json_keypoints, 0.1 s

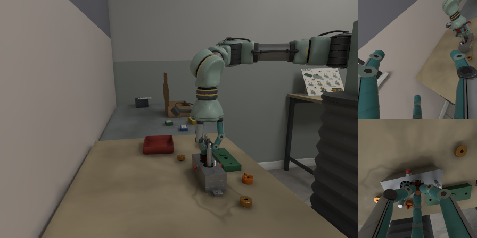R 522 -168 90, 0 0 -100, -70 -71 0, 9, tips 0 -12 147, 12 7 147, -10 6 147. L 417 309 325, 79 -61 -11, -61 -76 -21, 142, tips 0 82 147, 71 -41 147, -71 -41 147. Base. Camera 725 465 337, -18 -96 -23, -98 19 -2
{"right": {"points": [522.1, -168.0, 209.7, 532.4, -158.0, 89.7, 512.1, -178.5, 89.8], "thumb": [0.0, -11.9, 147.1], "index": [11.5, 7.0, 147.2], "middle": [-10.4, 5.8, 146.8]}, "left": {"points": [322.5, 381.7, 338.0, 367.1, 247.3, 307.8, 466.8, 370.4, 342.3], "thumb": [0.0, 82.0, 146.6], "index": [71.1, -41.0, 146.5], "middle": [-71.1, -41.0, 146.5]}, "base": [0.0, 0.0, 0.000]}

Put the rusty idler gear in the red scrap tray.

{"right": {"points": [522.3, -172.4, 243.6, 530.4, -165.2, 123.7, 516.0, -179.2, 123.5], "thumb": [0.0, -0.9, 142.1], "index": [-1.4, -2.0, 139.2], "middle": [1.6, -1.2, 139.8]}, "left": {"points": [322.3, 381.7, 338.1, 366.9, 247.3, 307.9, 466.6, 370.4, 342.3]}, "base": [0.1, 0.1, 0.000]}
